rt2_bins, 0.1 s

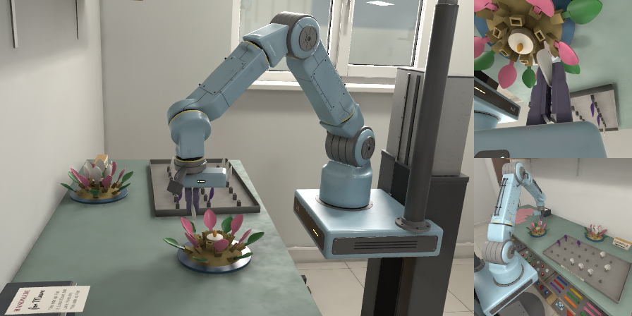R 523 259 122, -6 -7 -100, 98 -18 -5, 3. Base. Camera 580 1236 508, -15 -95 -27, -99 14 4

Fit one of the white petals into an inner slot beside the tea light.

0 127 129 125 128 130 129 255 128 128 128
